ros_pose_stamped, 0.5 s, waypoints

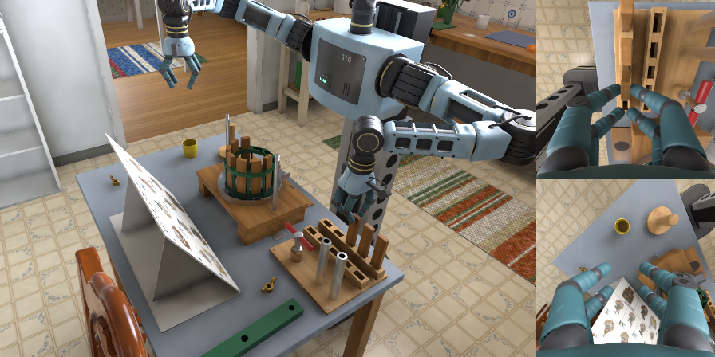R 503 -247 291, 0 0 -100, -81 59 0, 36, tips 19 -26 131, 19 26 131, -19 26 131, -19 -26 131. L 320 318 117, 0 0 -100, 100 0 0, 9, tips 19 12 131, 19 -13 131, -19 -9 131, -19 9 130. Base. Camera 908 786 734, -47 -66 -59, -83 56 4
right_pose: {position: {x: 0.5033, y: -0.2473, z: 0.2914}, orientation: {x: -0.452, y: 0.892, z: 0.000, w: 0.002}}
right_gripper: {position: 0.0357}
right_thumb: {thumb_x: 0.0188, thumb_y: -0.0261, thumb_z: 0.1314}
right_index: {index_x: 0.0186, index_y: 0.0257, index_z: 0.1311}
right_middle: {middle_x: -0.0186, middle_y: 0.0259, middle_z: 0.1309}
right_ring: {ring_x: -0.0186, ring_y: -0.0264, ring_z: 0.1311}
left_pose: {position: {x: 0.3201, y: 0.3182, z: 0.1166}, orientation: {x: 0.706, y: 0.708, z: -0.001, w: 0.001}}
left_gripper: {position: 0.0087}
left_thumb: {thumb_x: 0.0186, thumb_y: 0.0122, thumb_z: 0.1309}
left_index: {index_x: 0.0186, index_y: -0.0127, index_z: 0.1310}
left_middle: {middle_x: -0.0186, middle_y: -0.0089, middle_z: 0.1306}
left_ring: {ring_x: -0.0186, ring_y: 0.0094, ring_z: 0.1304}
base: {forward: 0.0000, left: 0.0000, turn_left: 0.000}

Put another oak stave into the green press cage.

right_pose: {position: {x: 0.5032, y: -0.2473, z: 0.2913}, orientation: {x: -0.452, y: 0.892, z: 0.000, w: 0.002}}
right_gripper: {position: 0.0365}
right_index: {index_x: 0.0186, index_y: 0.0264, index_z: 0.1312}
right_middle: {middle_x: -0.0186, middle_y: 0.0262, middle_z: 0.1313}
right_ring: {ring_x: -0.0186, ring_y: -0.0263, ring_z: 0.1310}
left_pose: {position: {x: 0.3229, y: 0.3076, z: 0.1667}, orientation: {x: 0.715, y: 0.699, z: -0.002, w: 0.000}}
left_gripper: {position: 0.0000}
left_thumb: {thumb_x: 0.0185, thumb_y: -0.0026, thumb_z: 0.1233}
left_index: {index_x: 0.0186, index_y: 0.0113, index_z: 0.1185}
left_middle: {middle_x: -0.0186, middle_y: 0.0126, middle_z: 0.1182}
left_ring: {ring_x: -0.0186, ring_y: -0.0118, ring_z: 0.1180}
base: {forward: -0.0002, left: 0.0002, turn_left: 0.000}
